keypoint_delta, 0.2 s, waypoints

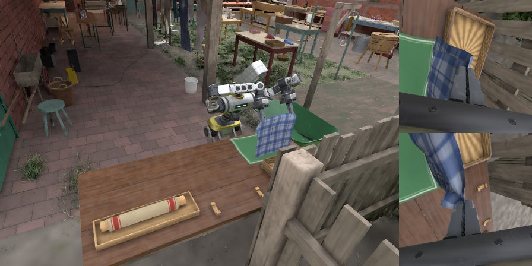R 436 759 1335, 15 83 -54, 36 -56 -75, 3. L 660 758 1442, 33 82 -46, 36 -56 -75, 2. Base. Camera 1079, 3 55 83, 100 -5 0

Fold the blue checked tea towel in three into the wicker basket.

R500500501501497495498502501 L500500501499502503502497496 B500500500
